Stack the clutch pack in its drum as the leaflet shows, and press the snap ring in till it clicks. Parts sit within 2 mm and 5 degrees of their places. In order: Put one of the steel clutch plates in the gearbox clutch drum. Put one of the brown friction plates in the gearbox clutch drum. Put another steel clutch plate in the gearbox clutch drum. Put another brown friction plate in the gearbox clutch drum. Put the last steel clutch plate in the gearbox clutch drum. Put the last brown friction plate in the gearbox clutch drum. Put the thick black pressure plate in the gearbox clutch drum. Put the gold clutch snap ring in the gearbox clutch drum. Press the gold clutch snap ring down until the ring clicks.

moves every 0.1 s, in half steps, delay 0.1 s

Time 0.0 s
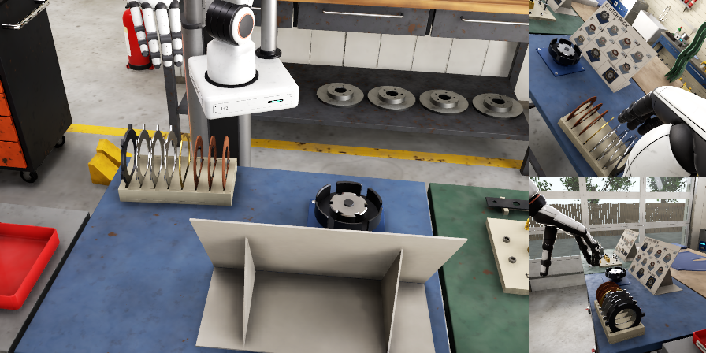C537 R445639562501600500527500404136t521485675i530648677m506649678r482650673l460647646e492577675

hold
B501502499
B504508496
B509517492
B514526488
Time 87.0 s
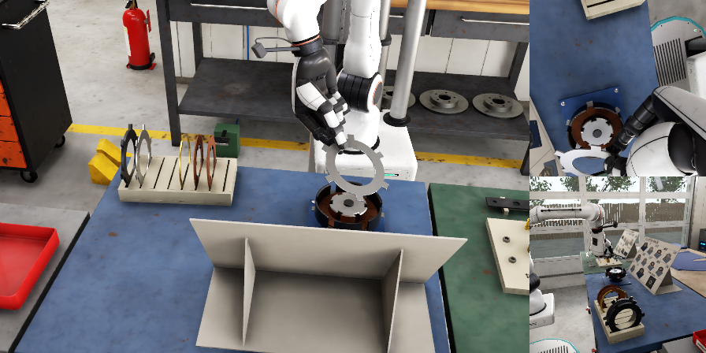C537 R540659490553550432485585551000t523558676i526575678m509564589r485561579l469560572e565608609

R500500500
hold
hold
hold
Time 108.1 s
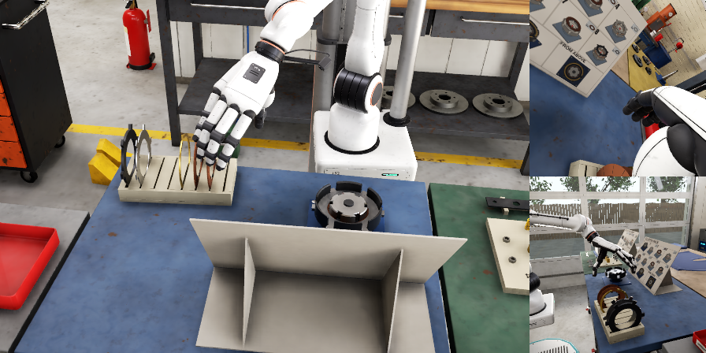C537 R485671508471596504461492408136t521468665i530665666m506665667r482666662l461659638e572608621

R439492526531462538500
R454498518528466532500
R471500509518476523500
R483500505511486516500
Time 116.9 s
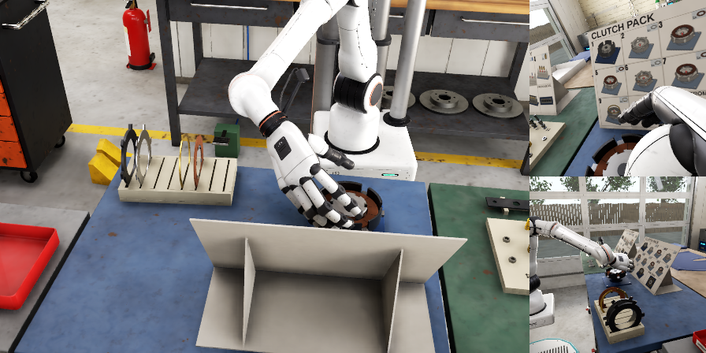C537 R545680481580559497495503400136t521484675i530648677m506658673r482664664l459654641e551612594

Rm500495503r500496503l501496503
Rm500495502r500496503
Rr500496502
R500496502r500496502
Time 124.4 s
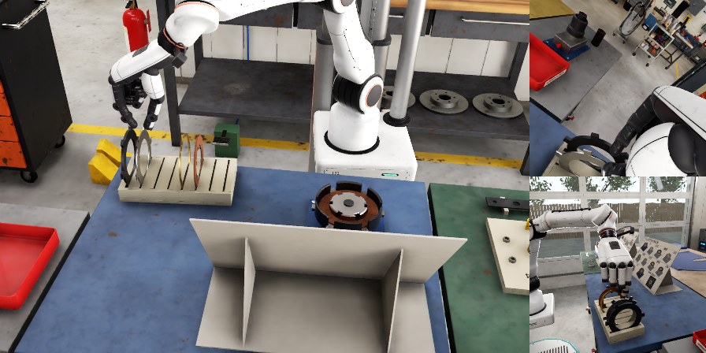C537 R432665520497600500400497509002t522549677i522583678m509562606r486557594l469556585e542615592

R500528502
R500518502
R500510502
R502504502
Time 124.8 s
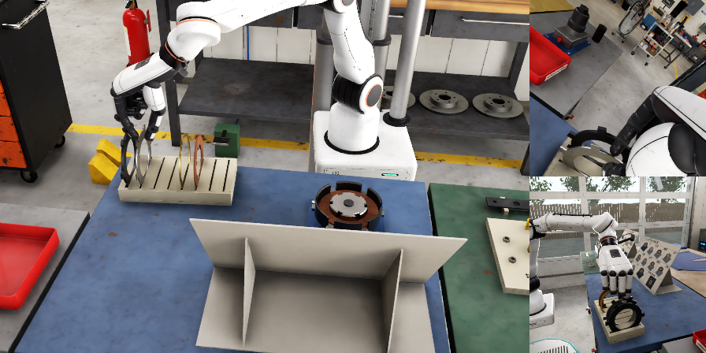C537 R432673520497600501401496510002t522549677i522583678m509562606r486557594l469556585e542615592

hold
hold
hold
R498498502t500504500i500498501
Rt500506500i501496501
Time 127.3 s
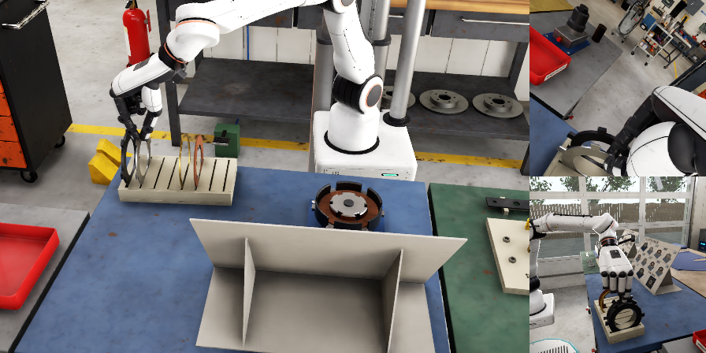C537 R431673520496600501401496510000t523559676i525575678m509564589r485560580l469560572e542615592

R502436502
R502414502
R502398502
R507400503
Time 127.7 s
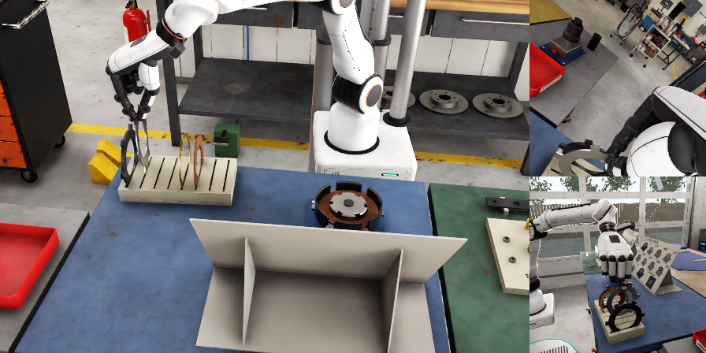C537 R431657520496600500401496510000t522559676i525575678m509564589r485560579l469560572e541616591

R537416502
R571436502
R595456498
R602472493500502498500
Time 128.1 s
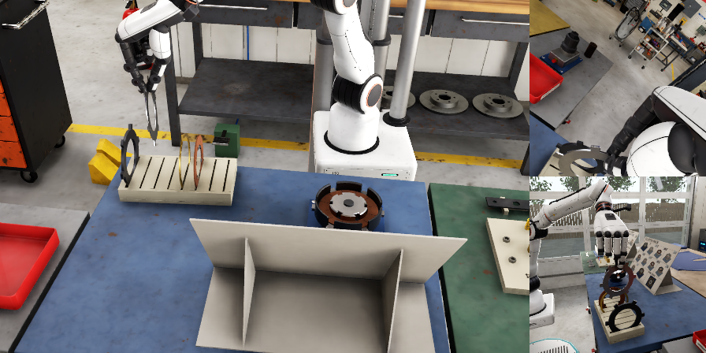C537 R441641520496600500401496510000t522559676i525575678m509564589r485560579l469560572e543616590

R604488489496506488500
R599496488490508479500
R587500490487512472500t504529488i504469485r500501500
R582504491484516466500
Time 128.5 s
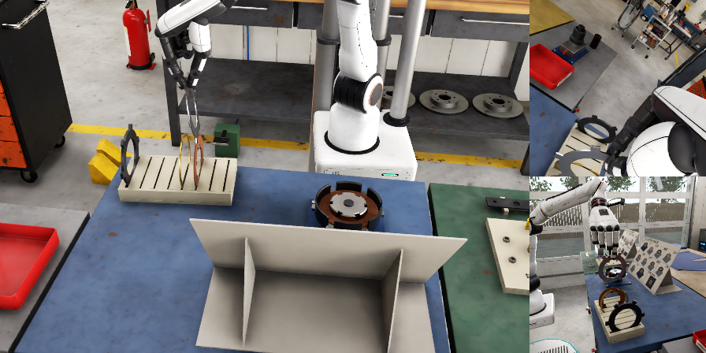C537 R463638517504600495401505515000t522559676i525575678m509564589r485560579l469560572e552611596

R576510492481518461500
R570512493481520459500
R566514493481520459500
R561516492479520459500
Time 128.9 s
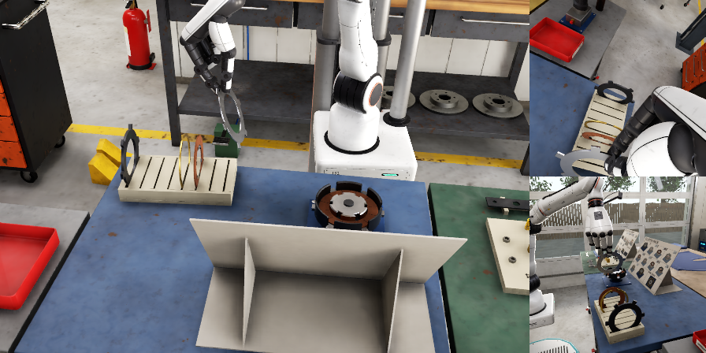C537 R480640514529593478410534526000t521559676i524575678m509564589r486561580l469560572e553611597

R560518494479520457500
R560522494479520457500
R560524492479520457500
R560526492479520457500
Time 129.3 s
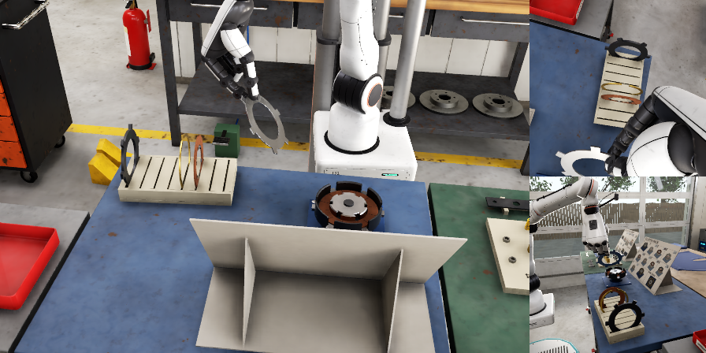C537 R495644511550575458429564530000t521559676i524575678m509564589r486561580l469560572e555610602

R561530492479522459500
R561532490479522459500
R563536488479520459500t506529488
R567542487479520461500
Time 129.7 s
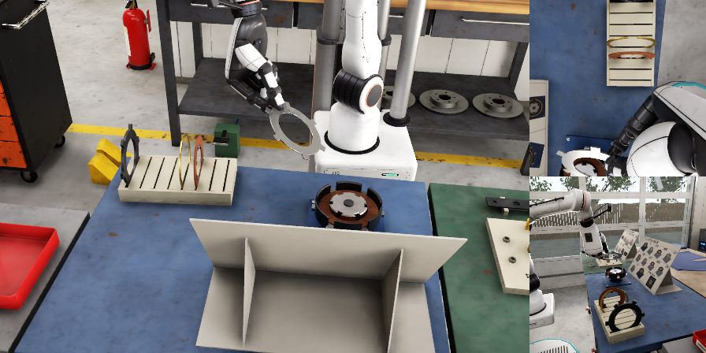C537 R509648508562549439457586527000t521559676i524575678m509564589r486561580l469560572e561608609

R568546483482520462500
R572552480484518464500
R571562476485516470500
R568568472488512478500
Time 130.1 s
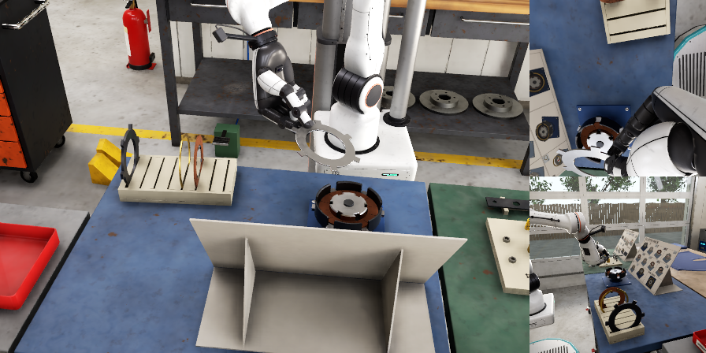C537 R524658502563523425485597518000t522559676i524575678m509564589r486561580l469560572e568607616

R560574470494508487500
R548576470499504494500
R529560479
R514540488
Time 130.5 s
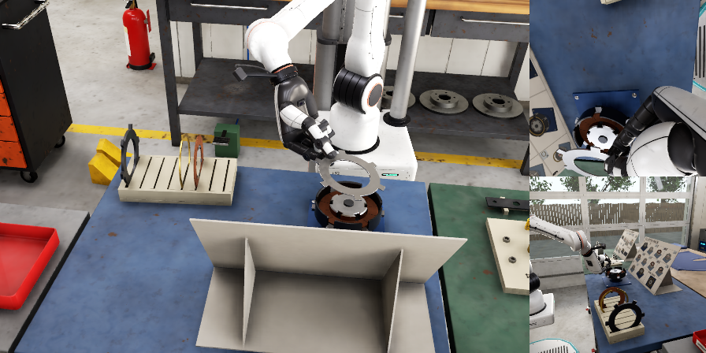C537 R535672495561514422494599514000t522558676i524575678m509564589r486561580l469560572e571607618

R507522495
hold
hold
hold
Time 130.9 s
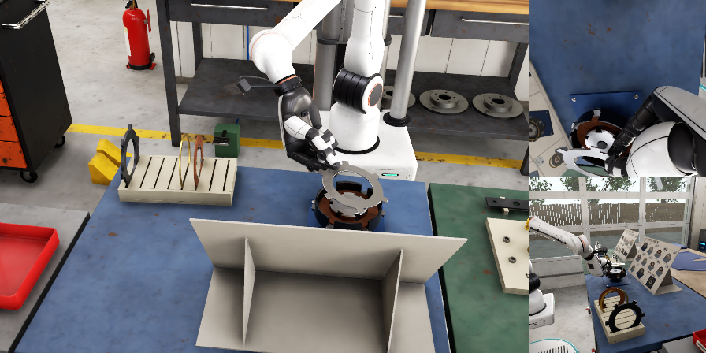C537 R537676494561514422494599514000t522558676i524575678m509564589r486561580l469560572e570607617

R500498500500502498500
R498500500
R496502501501498496500
R494506499505496491500
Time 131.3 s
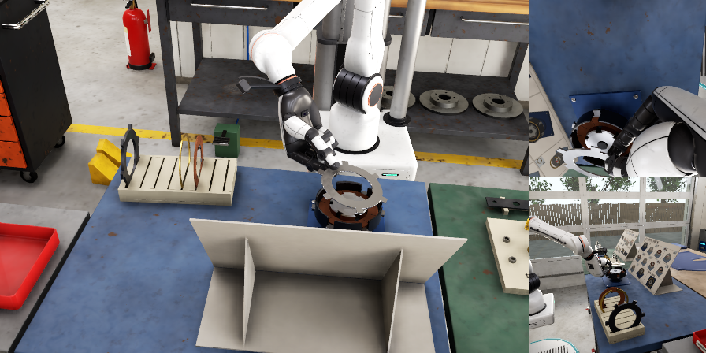C537 R536677494560514421495599514000t522558676i524575678m509564589r486561580l469560572e570607617

R493512495506496489500
R493516495505496491500
R496516499503498495500
R500512500504500501500
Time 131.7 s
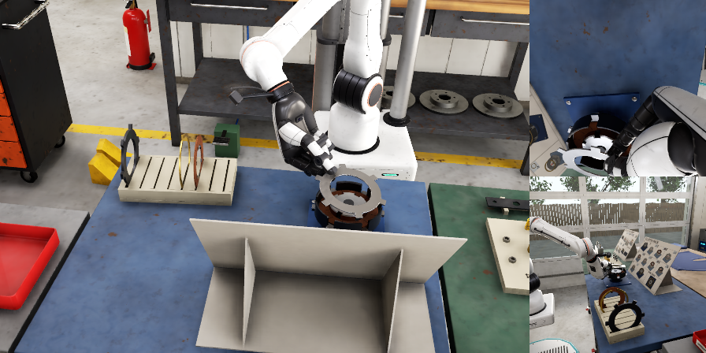C537 R535679493563514424501598519000t522558676i524575678m509564589r486561580l469560572e565608612

R502508500505500505500
R502504500508500509500
R500502500514500512500
R500500500516500513500
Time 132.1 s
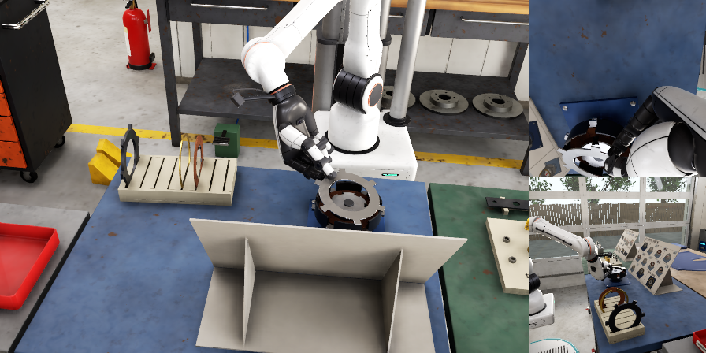C537 R535682493562521425497597524000t522558676i524575678m509564589r486561580l469560572e565608612

R502502500516500513500
R502502500519500515500
R502500500519500515500
R502500500516500513500
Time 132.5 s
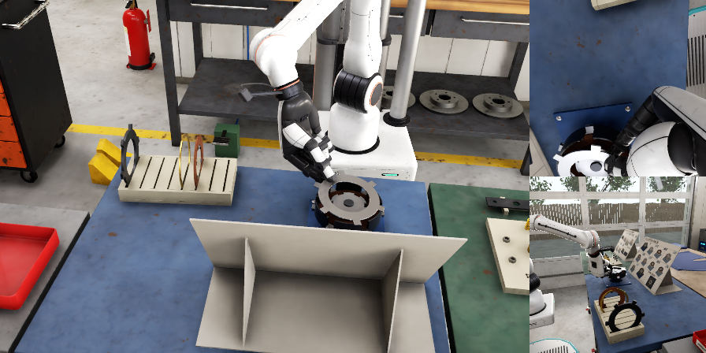C537 R535683493559538429486592537000t522559676i524575678m509564589r486561580l469560572e565608612

R500500498512500510500
R500500498507500507500t507529488i505469486
hold
hold
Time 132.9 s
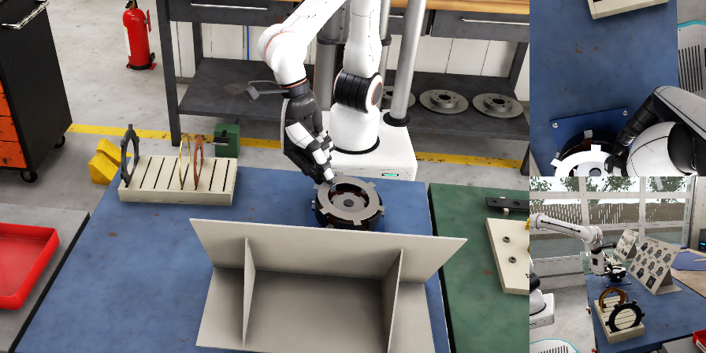C537 R535684493556547432480588544000t522559676i524576679m509564589r486561580l469560572e565608610

hold
Rt500489500i499500500l502500500
Rt501491500
Rt502491499
Rt501487500i501500500
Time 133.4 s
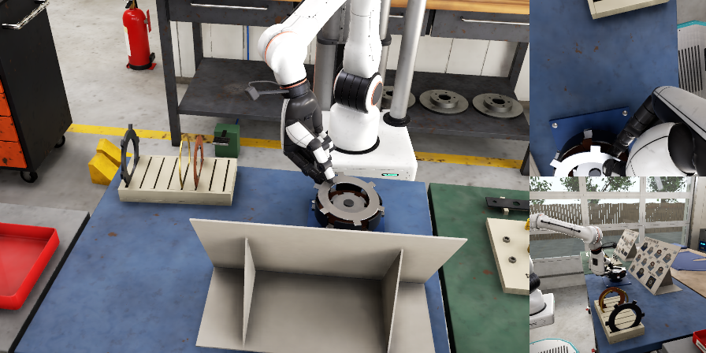C537 R535684493556547432480588544000t523552676i524577679m509564589r486561580l470560572e565608610

Rt497483501
Rt496486501
hold
Rt499498500
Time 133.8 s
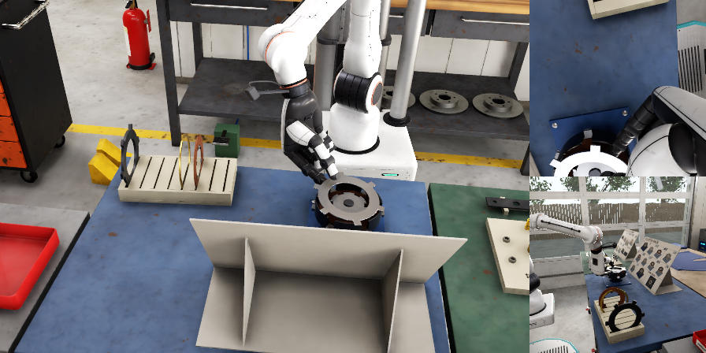C537 R535684493556547432480588544014t521536676i525577679m509564589r486561580l470560572e565608610

hold
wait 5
R495502507
R492502511
R485502519
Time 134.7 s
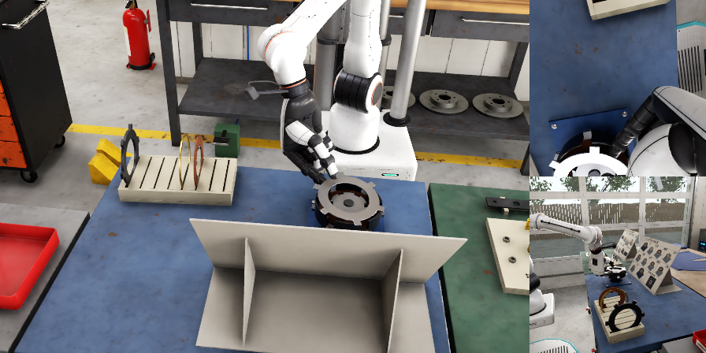C537 R535684494556547432480588544014t520534676i525575678m509564589r486561580l470560572e565608611

R480500526
R476498528
R478490526
R491470510501494504500t499498500
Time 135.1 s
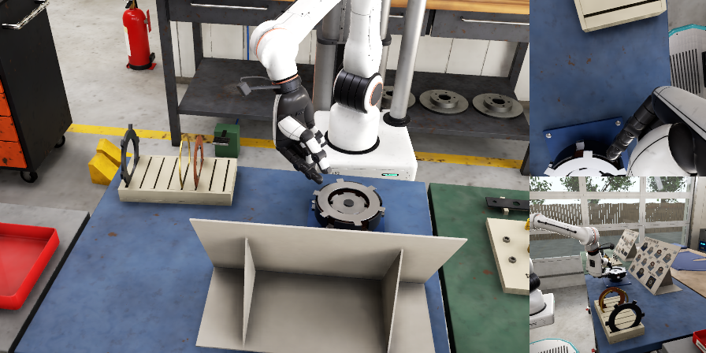C537 R530684499556547432480588544015t520534676i525576679m509564589r486561580l470560572e566608612

R508450489498488512500
R516456475496476527500t499497500
R519470470494462539500
R519482470491456544500
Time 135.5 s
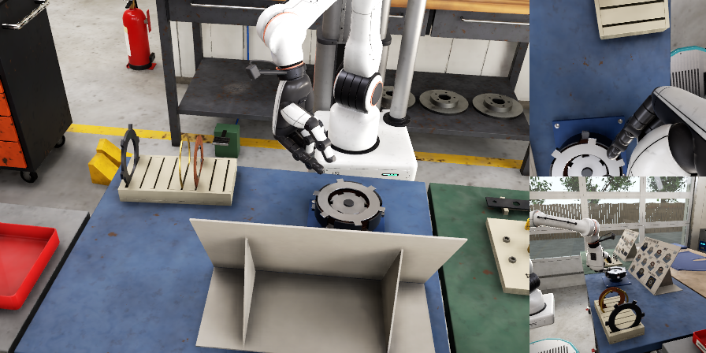C537 R531676497558554439462584538017t519532676i525576679m509564589r486561580l470560572e567608613

R518486475489458544500
R519488479489458546500
R519488479489458546500
R519490479489456546500
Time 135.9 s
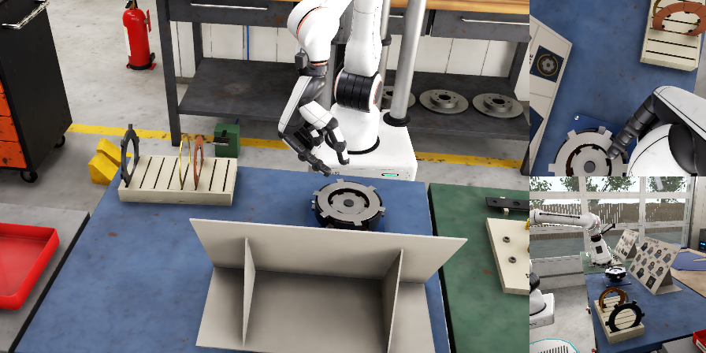C537 R535675492555570454426566514018t519531676i525576679m509564589r486561580l470560572e568607615

R517492481489458546500
R519494483489458546500
R521494482489458546500
R523494480489458546500
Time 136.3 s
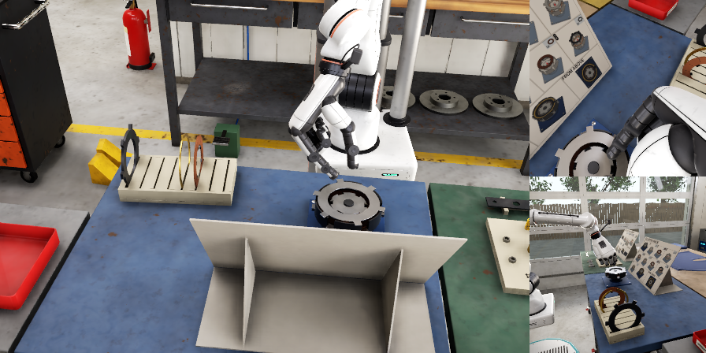C537 R539674488541584465409537481018t519531676i525576679m509564589r486561580l470560572e570608620

R523496478489458544500
R525500478491460542500
R525502478492466536500
R521506480492476526500
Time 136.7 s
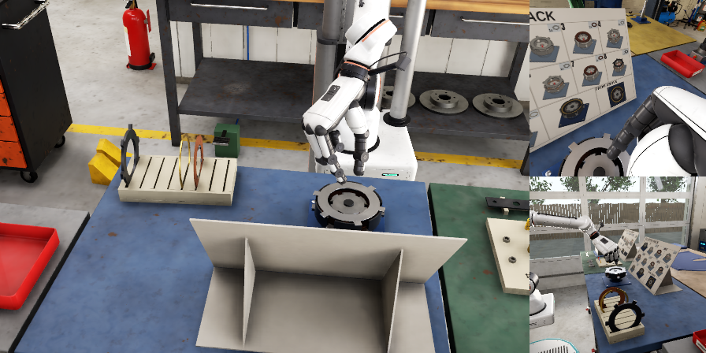C537 R543674483521593470413504451018t519531676i525576679m509564589r486561580l470560572e570608625

R516510485494486515500
R509508492497494505500
hold
hold
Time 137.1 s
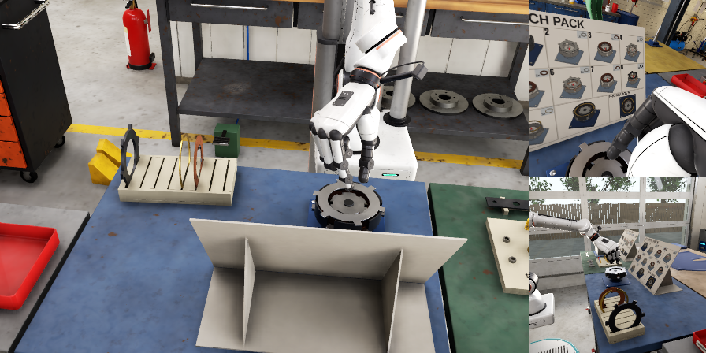C537 R545675480515594469418494443018t519531676i525576679m509564589r486561580l470560572e570608625

R498500502
hold
hold
Rt500497501i499507501m500500501l500501500
Rt500478502i498536502m499501518r500499503l501499501
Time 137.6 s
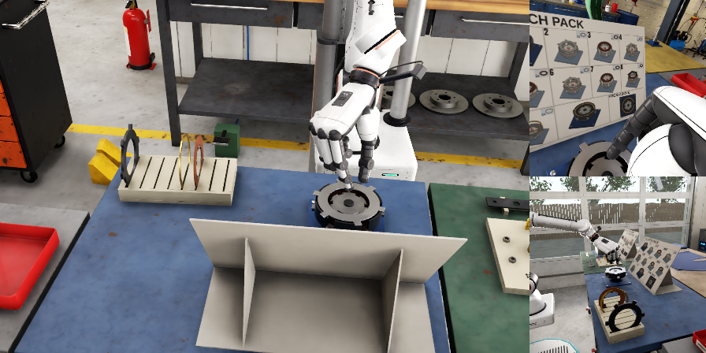C537 R545675480515594468418494443018t519531676i525576679m509564589r486561580l470560572e570608625

Rt498450496i500573492m497524553r499504541l502493520
Rt499433482i503590474m496576566r496545574l499511560
Rt501442473i504569468m497613537r495612561l490570571
Ri505535477m500586508r494611523l481623522
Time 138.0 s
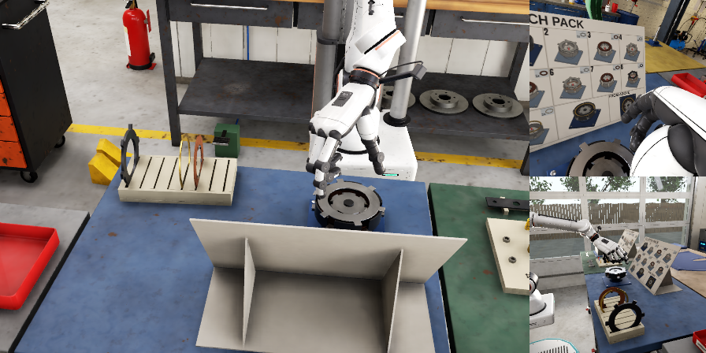C537 R545675480516594468418494443136t518470668i526663665m505613657r482582644l469558619e570608625

Rt503487487i503511490m501539492r502568491l487604480
Rt502496495i502503497m501516493r502520492l496550467
Rr502513493l502512486
R500504502t500506503i501493507m500499505r500502503l504493508
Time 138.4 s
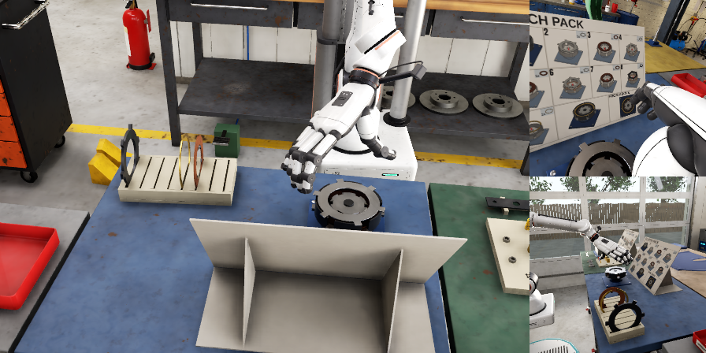C537 R545675480515594468418494443136t521448650i529684648m506681651r482677649l455677618e570608625

R502514502t500510509i500488513m500489512r500493510
R502522502t500512512i500487512m500488512r500488512
R503526504500502500500t500512510i500487511m500487511r500487511l502493508
R501528504500504500500t500511507i500487510m500487510r500487510l501492508
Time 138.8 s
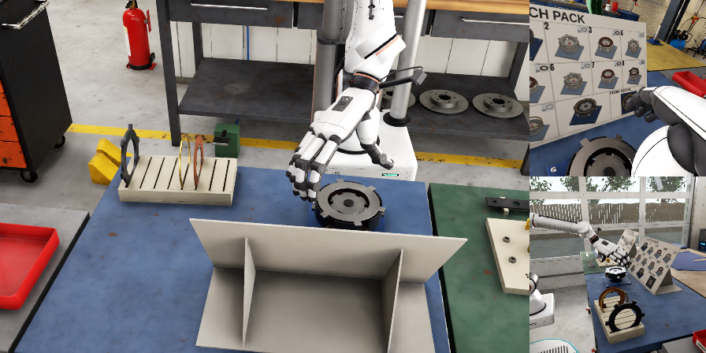C537 R545678480515594468418494443136t521457658i530673660m506674661r482674656l459670627e570608625

R500530502t500509505i500488509m500488509r500489508l501492508
R500530502500502500500i500495504m500495504r500494504l500491508
R500530502t500503502i500496503m500497503r500497502l500495504
R500528500500502500500t500502501i500498501m500498501l500496503
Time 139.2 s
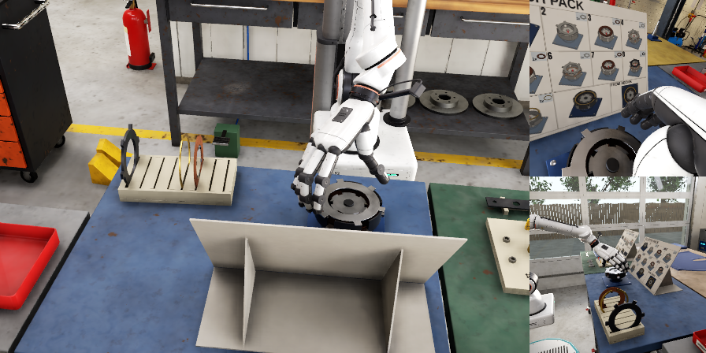C537 R546685481515594468417495445136t521470666i530659670m506660672r482660667l460660637e570608624

R498526500t500503502
R496522499t500503501i500497501m500498500
R496518499t500509502i500493503m500496501
R496514499t500499500i500501500m499500500
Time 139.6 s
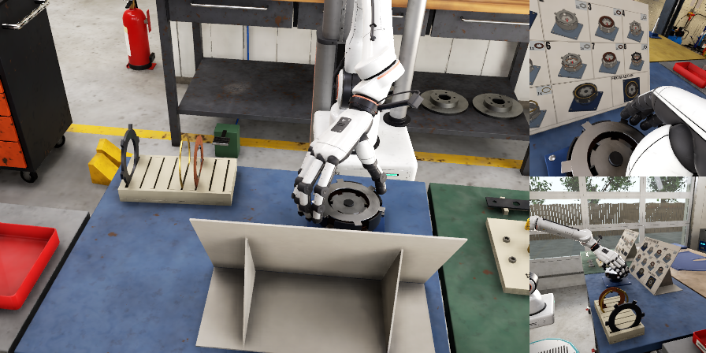C537 R545691480515594468416495446136t521474669i530656672m506658673r482659668l460656640e569608622

R496508501t500504502i501500500m499500500
Rt500508503i500498500m500499500
R498500500t500499500i500502499m500501500
hold
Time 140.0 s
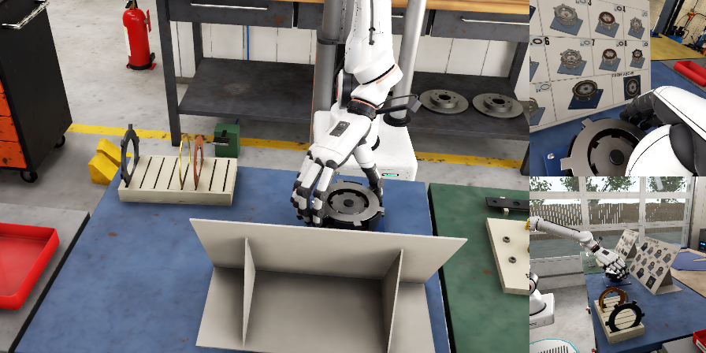C537 R545693480515594468416495446136t521481672i530654673m505656673r482659668l460656640e569608621

Rt500493498i500504499m500502500
Ri500501500
Rt500499500i500482506
hold
Ri500482505
